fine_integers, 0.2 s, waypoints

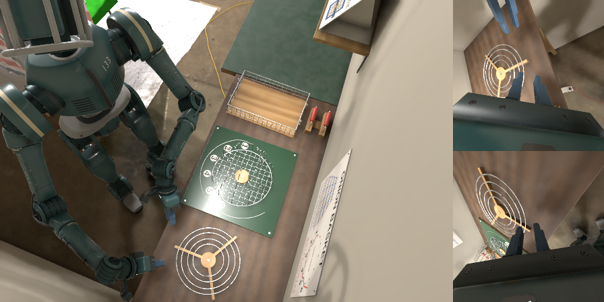R 595 -239 81, 28 50 -82, -52 -64 -56, 22. L 520 -103 108, 46 -40 -79, -81 18 -56, 23. Base. Camera 830 -195 1297, -27 32 -91, 73 68 3
59450,-23860,8112,-24097,8168,-1442,2201,51979,-10304,10783,-16826,22961,-9446,2303,0,0,0

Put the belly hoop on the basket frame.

60863,-23912,6112,-23572,7969,-1645,2201,53444,-8942,8783,-17311,21718,-7910,2152,-51,-19,2
